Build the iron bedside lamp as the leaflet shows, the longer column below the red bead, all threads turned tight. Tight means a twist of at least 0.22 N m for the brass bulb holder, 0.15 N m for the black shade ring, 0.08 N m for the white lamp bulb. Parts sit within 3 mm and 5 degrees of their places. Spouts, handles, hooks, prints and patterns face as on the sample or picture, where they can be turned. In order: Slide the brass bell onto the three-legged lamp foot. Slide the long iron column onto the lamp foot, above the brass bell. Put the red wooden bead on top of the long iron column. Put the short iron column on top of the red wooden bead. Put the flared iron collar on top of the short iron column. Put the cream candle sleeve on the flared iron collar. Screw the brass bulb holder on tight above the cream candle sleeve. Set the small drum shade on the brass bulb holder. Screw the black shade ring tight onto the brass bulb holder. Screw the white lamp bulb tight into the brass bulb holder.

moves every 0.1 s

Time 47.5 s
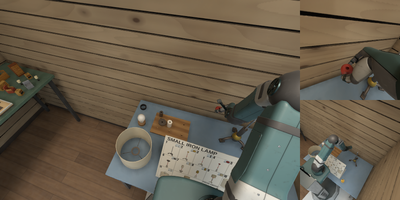C550 R611671376476585547589500545022t516521624i515571625m507545563e580553300

R542471482500509499500
R541471480500509500500
R540471479500509500500
R539470477500509500500
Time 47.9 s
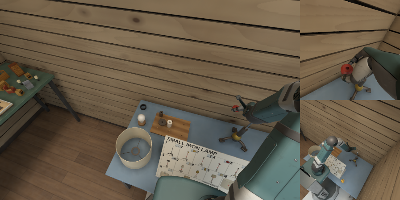C550 R628658368482585550594500533022t516521624i515571625m507545563e582545289

R539470476500509500500
R539471475499509500500
R537473475499508500500
R531483477500507499500
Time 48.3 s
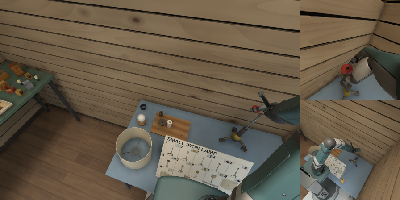C550 R644646358489585551598500521022t516521624i515571625m507545563e582540278

R524494481500506499500
R515504489
R506510496
hold
